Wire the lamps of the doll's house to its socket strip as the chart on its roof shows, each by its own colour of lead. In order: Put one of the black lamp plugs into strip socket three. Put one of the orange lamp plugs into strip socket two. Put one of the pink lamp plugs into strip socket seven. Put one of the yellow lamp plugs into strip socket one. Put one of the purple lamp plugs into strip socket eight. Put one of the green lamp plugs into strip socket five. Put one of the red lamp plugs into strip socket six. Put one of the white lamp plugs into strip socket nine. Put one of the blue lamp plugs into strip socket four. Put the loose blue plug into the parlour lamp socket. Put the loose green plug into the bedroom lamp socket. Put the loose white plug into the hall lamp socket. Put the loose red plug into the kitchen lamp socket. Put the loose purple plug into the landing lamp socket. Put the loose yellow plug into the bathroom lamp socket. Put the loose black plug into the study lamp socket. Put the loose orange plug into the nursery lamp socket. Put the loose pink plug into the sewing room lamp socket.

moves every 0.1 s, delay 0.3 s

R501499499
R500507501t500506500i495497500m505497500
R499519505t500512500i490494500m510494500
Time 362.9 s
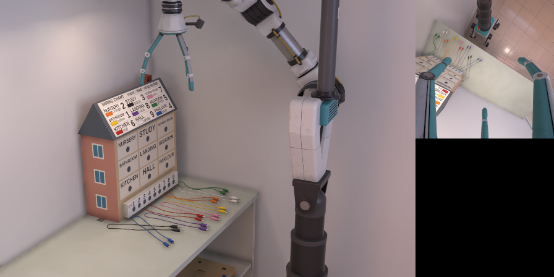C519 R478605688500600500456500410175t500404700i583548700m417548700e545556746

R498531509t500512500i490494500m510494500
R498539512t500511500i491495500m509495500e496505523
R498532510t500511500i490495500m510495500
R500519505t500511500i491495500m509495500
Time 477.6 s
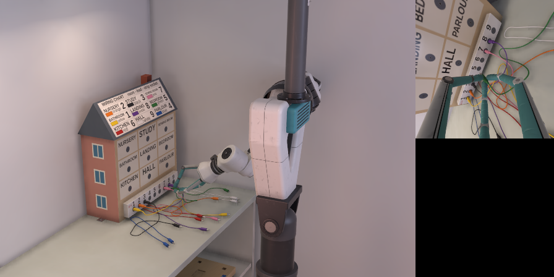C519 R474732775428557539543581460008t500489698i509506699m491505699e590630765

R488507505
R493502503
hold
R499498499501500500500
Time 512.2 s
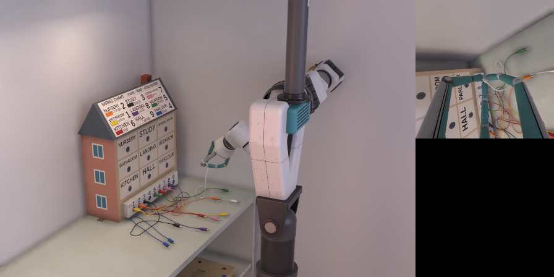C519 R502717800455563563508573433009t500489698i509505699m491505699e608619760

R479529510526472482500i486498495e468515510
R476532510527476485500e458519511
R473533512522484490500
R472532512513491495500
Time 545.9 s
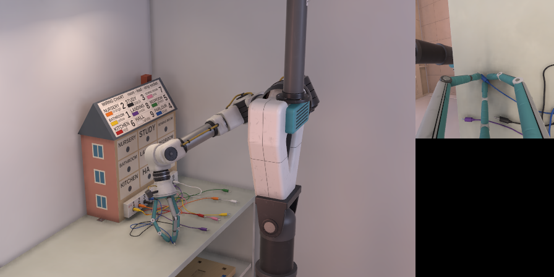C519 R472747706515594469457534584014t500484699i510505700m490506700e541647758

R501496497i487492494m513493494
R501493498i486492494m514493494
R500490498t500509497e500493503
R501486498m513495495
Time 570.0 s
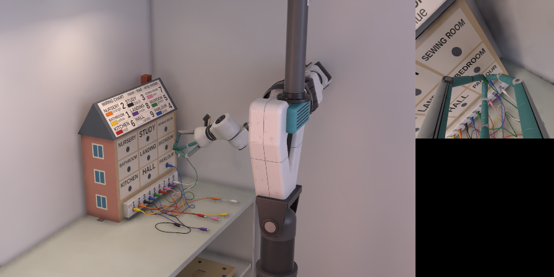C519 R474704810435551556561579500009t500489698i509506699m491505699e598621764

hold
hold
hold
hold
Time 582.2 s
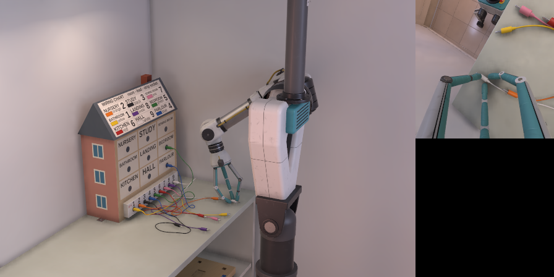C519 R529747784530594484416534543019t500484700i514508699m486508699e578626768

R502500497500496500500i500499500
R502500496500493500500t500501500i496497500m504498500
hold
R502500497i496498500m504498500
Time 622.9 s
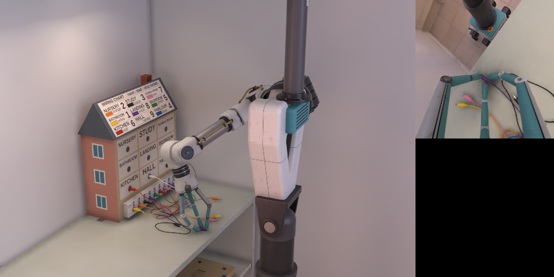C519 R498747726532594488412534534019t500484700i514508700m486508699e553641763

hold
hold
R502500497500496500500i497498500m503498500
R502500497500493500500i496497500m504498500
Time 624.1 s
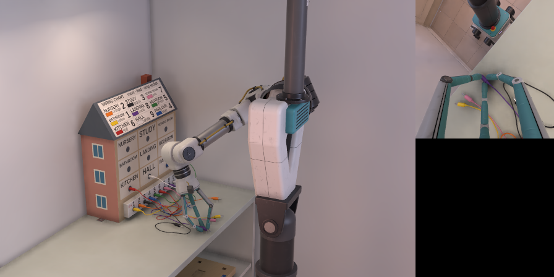C519 R499747725533594490410535528012t500485699i509505700m489506700e553642763

R502486498t500504499i490495496m510496496
R502484498i489496496m510497497
R501487498
R501492499
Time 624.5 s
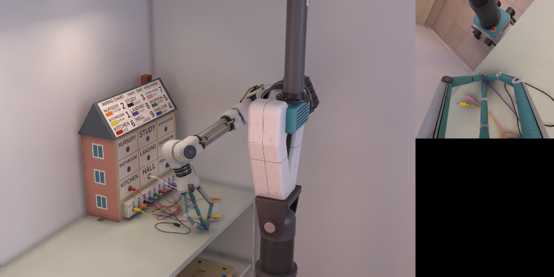C519 R500745725533594490411535528008t500489698i509504699m490504699e554641763

hold
Rm511497496
hold
R501498498
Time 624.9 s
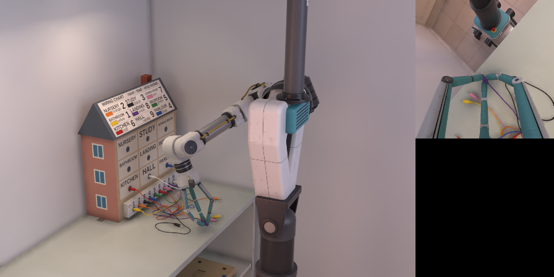C519 R500742725533594490410534528009t500488698i509504699m490504699e555639764

R500491499i488497495
R500481500500499500500
R499467502500496502500
R498457505500492504500t500502499i489497496m511498496e512478507
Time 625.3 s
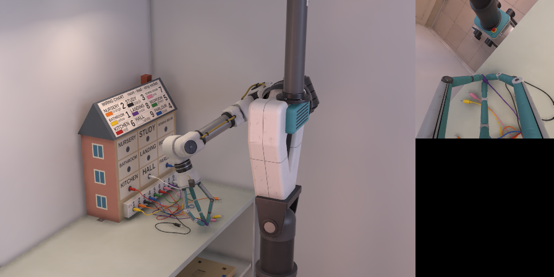C519 R500741725533594490410535528009t500489698i509504699m490505699e555639764

R496452510499484508500t500502500
R495454515498475511500
R494460518498467513500
R493467518500462514500
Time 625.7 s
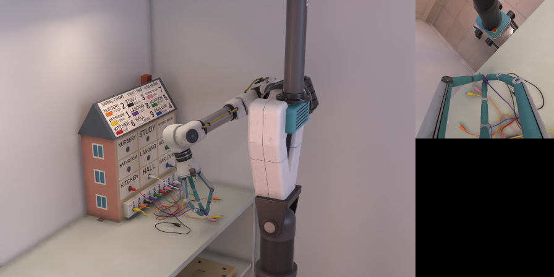C519 R499730727530595492408531522009t500488698i509505699m490505699e558635766

R492473519503459512500
R491476520506458510500t500501499
R489479521510457507500
R489482521514458505500i488497496e509492501
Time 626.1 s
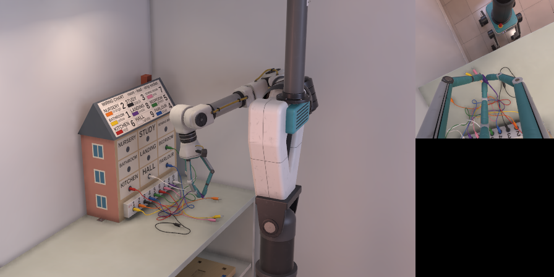C519 R496717734516599500403516483009t500488699i509505699m490505699e566627768

R488486521519458503500
R488488521523458503500t500501500
R488491521526458503500m512498496
R489492521528459505500t500502500i487497495m513497496
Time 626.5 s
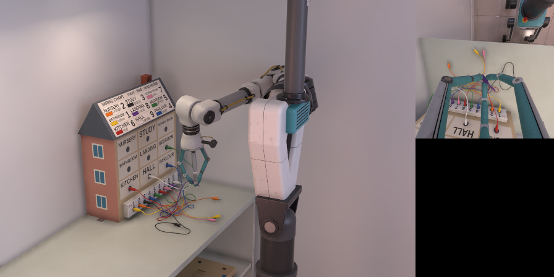C519 R491710743503598518423513438009t500488698i509505699m490505699e571625768

R489494521528459506500t500504499i486496494m514497495
R489496522528460507500i484496494m515496495
R488497523526460508500t500504499i485496495
R488498523524460507500m515497495
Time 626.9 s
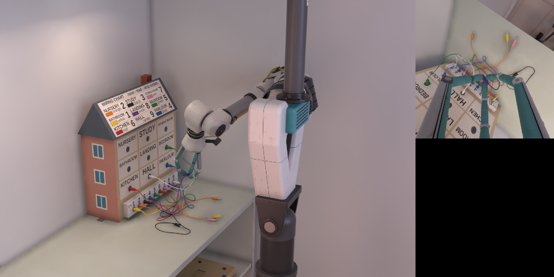C519 R486707753483588544461535415009t500488698i509505699m491505699e573625768

R488498523520460505500m514497495
R487499523518461502500
R486498523518463498500i485496494
R484499521520465495500m514496495
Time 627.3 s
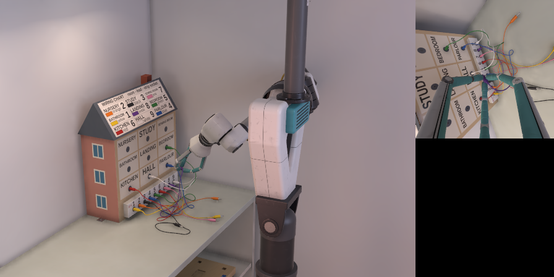C519 R479705763452570553499560420008t500489698i509505699m491505699e586626766

R482499521524468493500t500502499
R479499521526471494500m514497495
R475500522522479496500
R471500521515487498500t500502500
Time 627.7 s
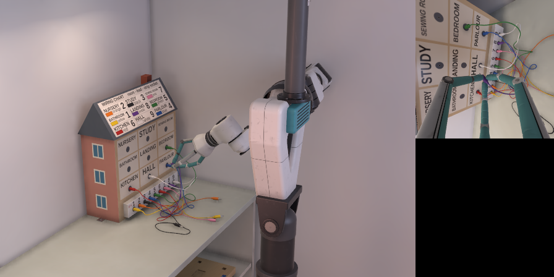C519 R473704770433562542534575443008t500489698i509505699m491505699e599622764

R473499517508494500500t500501501i487497496m513498496e480503505
R478498512t500500501i489498497m510498497
R487497507i489498496m511498496
R493498502i487496495m511497496
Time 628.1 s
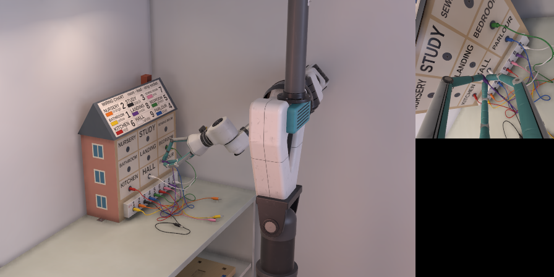C519 R463705778427555539548583473009t500489698i509505699m491505699e596623764

R497498500
R499498499
hold
hold
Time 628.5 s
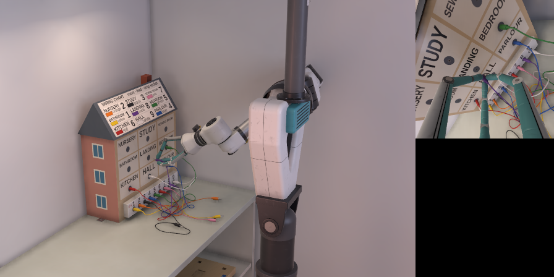C519 R458704781426554540548584475009t500488699i509505699m491505699e591624766

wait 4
Rt500501499
hold
hold
hold
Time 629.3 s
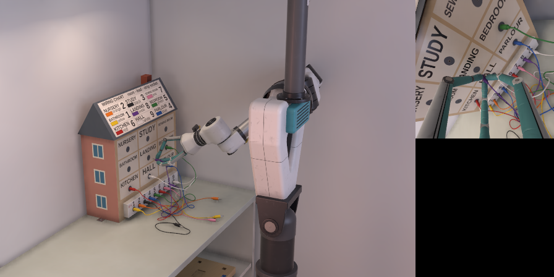C519 R458704781426554540548584475009t500488699i509505699m491505699e591624766

R499497500499500498500t500502499i486496494m514497495
R498496501498499495500t500505499i482494493m517495494
R497494501497498494500
R497495501497497494500t500505499i482494493m518495493
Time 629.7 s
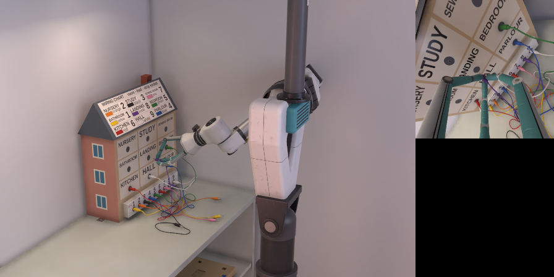C519 R458704781426555540548584475009t500488698i509505699m491505699e591624766

R496496501498498496500
R495497502
R493498502i481494492
R492498503
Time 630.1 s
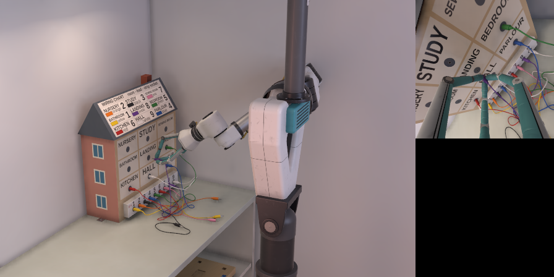C519 R457704782429561536554579473008t500489698i508505699m491505699e590622766

R492498502
R492498502
R492497503
R493497503t500504499m519495493
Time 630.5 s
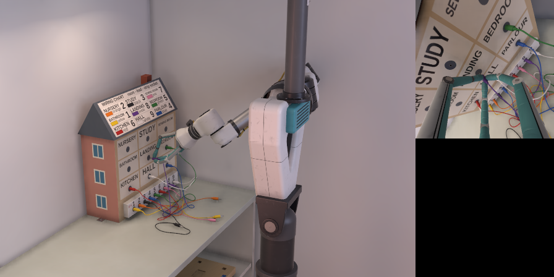C519 R455704783429562535555579473008t500489698i508505699m491505699e589622766

R494497502t500505498i479493491m521494492
R494498502t500506497i477492490m523492490
R497499500t500508497i475491489m525491489
R500498499i477492490m524492490
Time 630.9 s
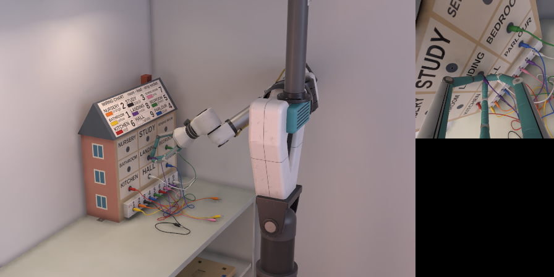C519 R453703785430562535555579473008t500490698i508506699m491506699e586622767

R501498498t500506498m523492490
hold
Ri476492490
Rt500500501i482495493m517495493
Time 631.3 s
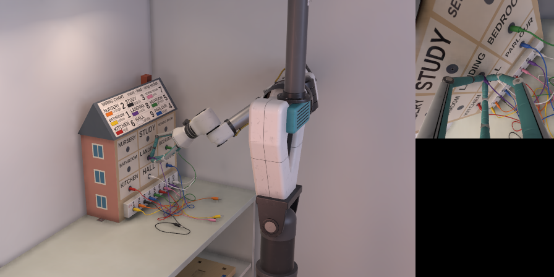C519 R452703785430562535555579473007t500491697i508506699m491506699e586623767

hold
Ri487496495m513497495
R501499498501501501500t500501499i495499499m505499499
R503500496501502503500i501500500m500501500
R506502495503503505500t500500499i501501500m499501500
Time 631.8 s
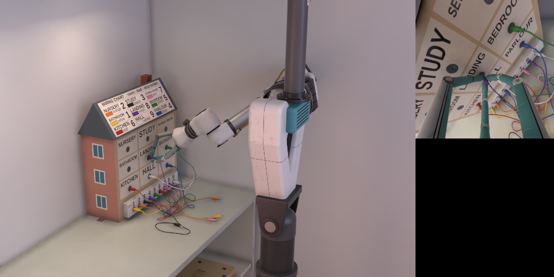C519 R452703785430562535555579473008t500490698i508506699m491506699e586623767

R508503493503503507500t500498500i501501500m499501500
R507502494503502506500t500498500
R504500496
hold
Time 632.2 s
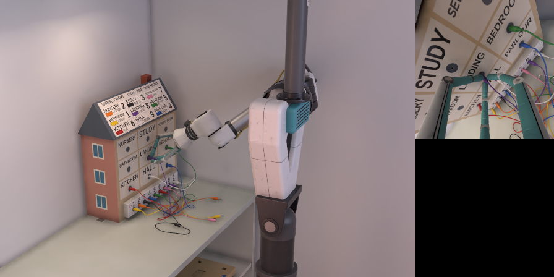C519 R452704784429559537552581473011t500490698i510507700m489507699e586623767

hold
hold
R501499498t500498502i498498500m502498500
Rt500501502i496496500m504497500
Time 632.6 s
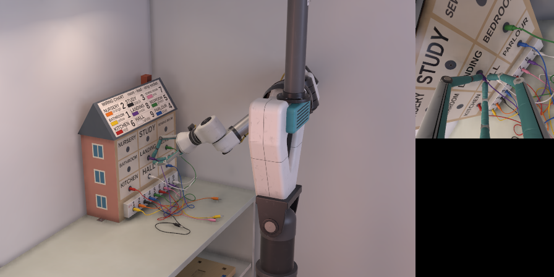C519 R454704784426554540548584474013t500488698i510507700m489507699e587625766

R501499498
Rt500499500i496497500m504497500
R500498499t500499500i500499500m504497500
R499497499t500505498i496498498m503498498
R497497500t500512496i488494494m510495495
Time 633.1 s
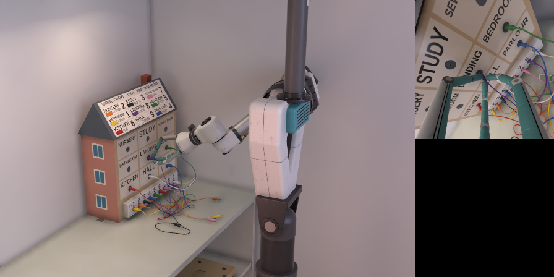C519 R454704783426554540548584474008t500487700i508505700m492505700e588625766

R496497500t500514495i484491492m513492493
Rt500511496i485490493m514491494
R497497500t500512496i483489493m516490493
Rt500513496i481488492m518489492
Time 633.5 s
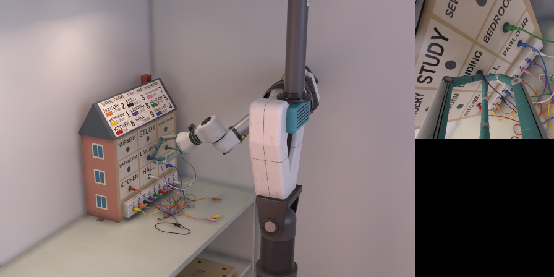C519 R454704784426554540548584474005t500489699i507504699m493504699e587625766

R498498500t500515495i480487490m520488491
hold
hold
R498498500
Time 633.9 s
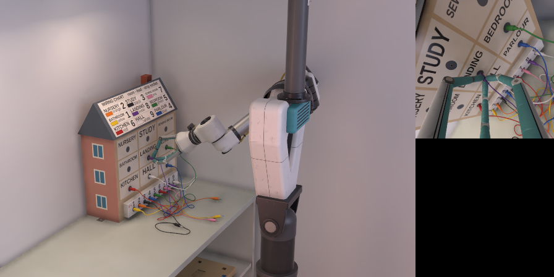C519 R454704784426555540548584474004t500491698i506505699m494505699e587625766

R498498501
R496497502
R494497503
R492497503
R492497503
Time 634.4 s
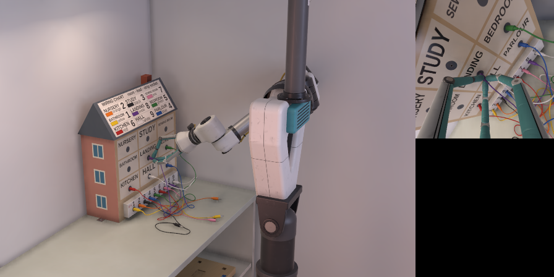C519 R454704784426555540548584474004t500492698i506506699m494505699e587625766

R491497503
R492497503
R497499500
R501499499
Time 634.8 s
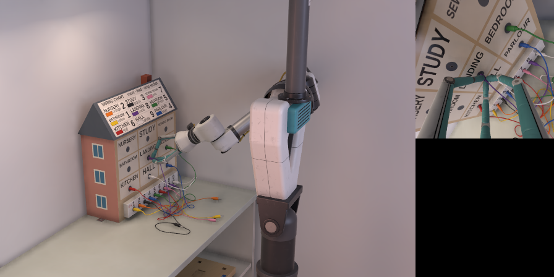C519 R453703784426555540548584474004t500493698i506506699m494506699e586625767

R501499498
hold
hold
R500499499m519487491
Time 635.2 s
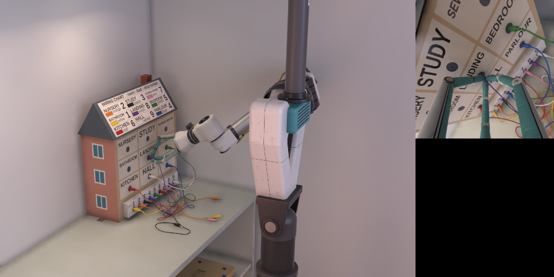C519 R452704784426555540548584474004t500492698i506506699m494506699e586625767

Rt500508497i486490494m513491494
Rt500499500i498497498m501497498
Rt500493501i506502500m493502500
Rt500493501i508503500m492503500
Rt500494501i508503501m492503501
R502498497t500498501i503501501m497501501
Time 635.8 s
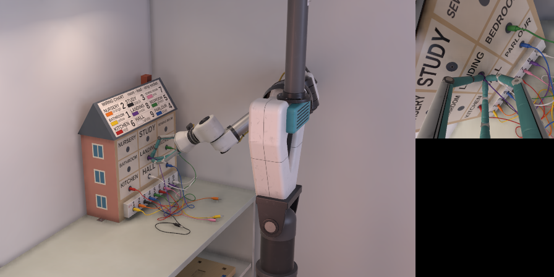C519 R452704784426554540548584474005t500490698i507505699m494505699e586625767

R508497494
R517496489t500501500i499500500m501500500
R528497482
R537498475498501500500
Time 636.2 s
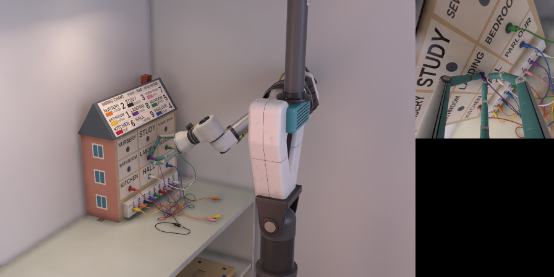C519 R453704784426554540548584474021t500483700i515508700m485508700e586625767

R541502471491507499500
R540504470482513497500
R534506473475520496500
R529507477471525495500
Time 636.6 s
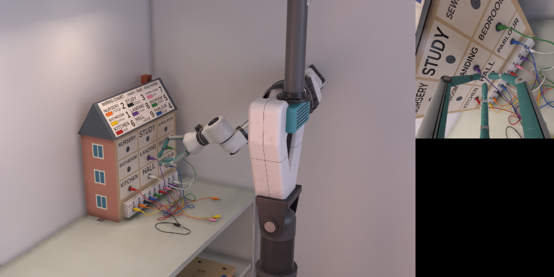C519 R461703779427555540548584473020t500484700i514508700m486508699e593624765

R525509478470529494500
R523510479471531494500
R522511479473533493500
R522512480475535492500
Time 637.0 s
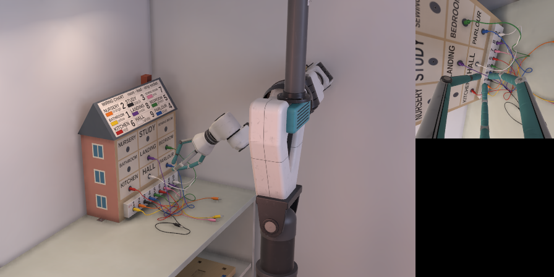C519 R475707769439570538539568438020t500484700i514508700m486508699e600621764

R521513480478536492500
R520514481480537491500e479499506
R520515481482538490500
R519516483484539490500
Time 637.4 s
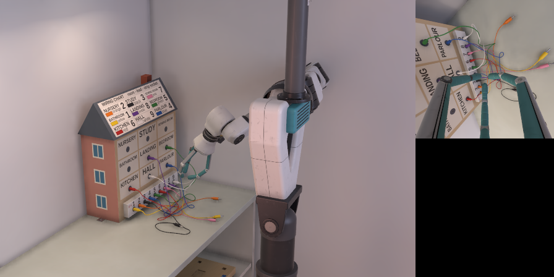C519 R485713762460586532511540409020t500484700i514508700m486508699e596622765

R518517483487540489500
R516518485490541489500
R515518485492542488500
R514519487495543487500
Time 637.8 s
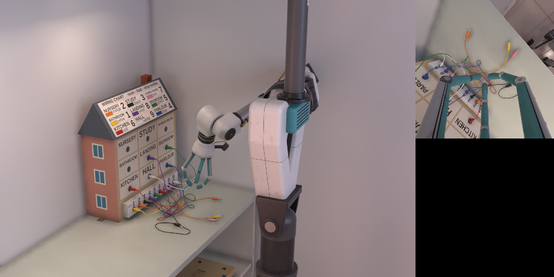C519 R493719756483595526469520407020t500484700i514508700m486508699e588622767

R513520488497543486500
R512521490500542485500e462510499
R511521492502536487500
R510521494503528489500
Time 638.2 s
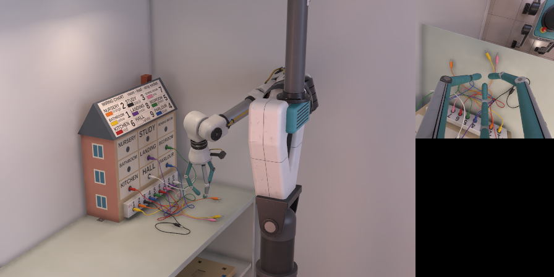C519 R500727750509598518429519432020t500484700i514508700m486508699e576625768

R510520496502517493500
R508518498501509497500
R505513499
R503507500
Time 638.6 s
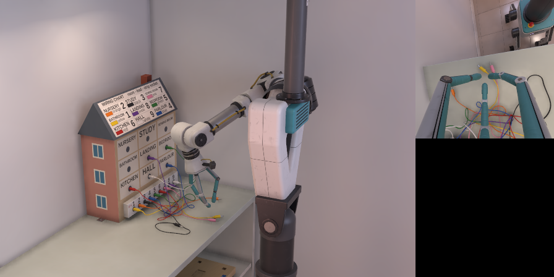C519 R505734748531594511411533467020t500484700i514508700m486508699e564629767

R501502500
hold
hold
hold
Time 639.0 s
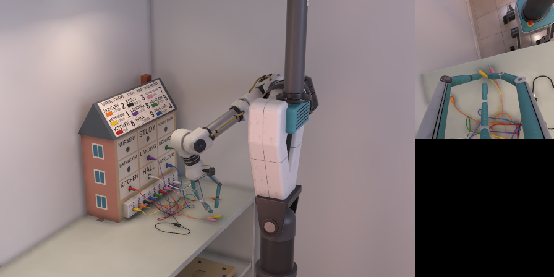C519 R507739748533594510410534472020t500484700i514508700m486508699e562632767

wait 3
R505508501
R509517504
R511521504
R508517503501500500500
R505512500
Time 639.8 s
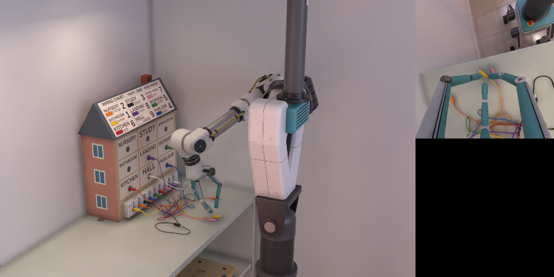C519 R507740748532594510410534471020t500484700i514508700m486508699e562632767

R503507499
R502503499
R503500500
R504500500
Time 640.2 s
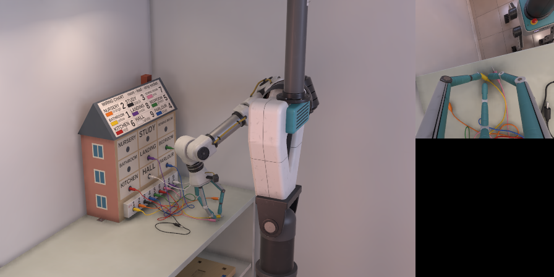C519 R510747749533594511410534472019t500484700i513508699m486508699e563635766

R504500500
hold
R502500499i501500500
hold
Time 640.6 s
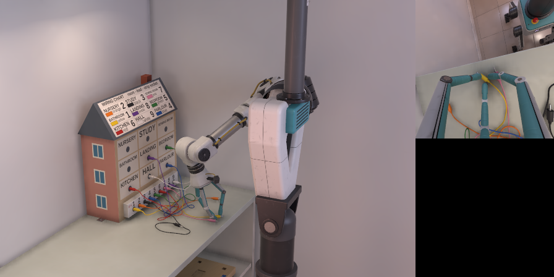C519 R511747750533594511410534472019t500484699i513508699m486508699e564635766

Ri502501500
hold
Ri499499500m502499500
R502500499500501500500i497498500m504498500
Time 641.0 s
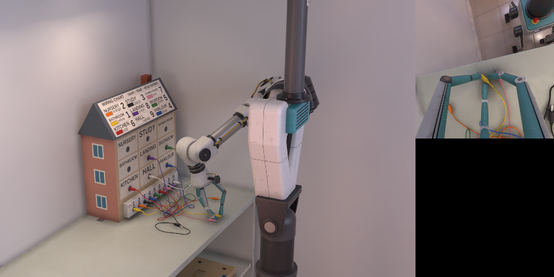C519 R511747750533594511410534472019t500484699i513508699m486508699e564635766

hold
Ri496498500m504498500
R502500499500501500500i496498500m504498500
Ri500501500m500499500
R503499499t500504499i496498498m505497498
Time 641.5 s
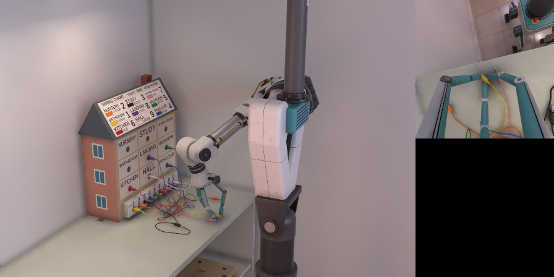C519 R512747750533594511410534472015t500485699i512506699m489506699e565635766

R502498499t500508497i491495496m509495496
R502496499t500506498i492495497
R501493499t500506498i490494496m510494496
R502490499t500506499i489494496m511494496
